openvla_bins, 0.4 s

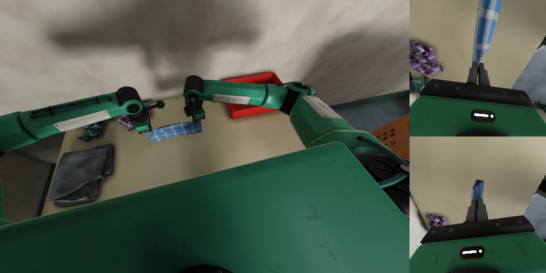R -46 -79 687, -3 44 90, 47 80 -37, 5. L -257 -28 657, -1 45 89, 26 86 -43, 5. Base. Head -14 60. Camera 800, 0 -50 -87

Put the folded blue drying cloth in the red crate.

135 69 143 145 117 117 5 139 77 139 145 116 118 9 128 128 128 128 128
